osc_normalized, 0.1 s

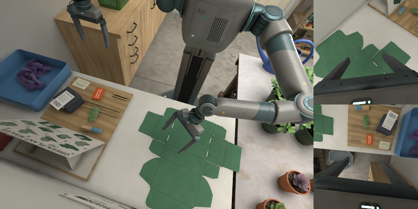R 381 -515 352, 0 0 -100, 0 -100 0, 128. L 637 9 123, 39 -32 -87, -61 -79 2, 128. Base. Camera 929 -10 875, -51 -14 -85, -35 94 5

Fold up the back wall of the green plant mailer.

[0.000, 0.000, 0.000, 0.000, 0.000, 0.000, -1.00, -0.071, 0.089, -0.049, 0.018, 0.088, 0.137, -1.00, 0.000, 0.000, 0.000]
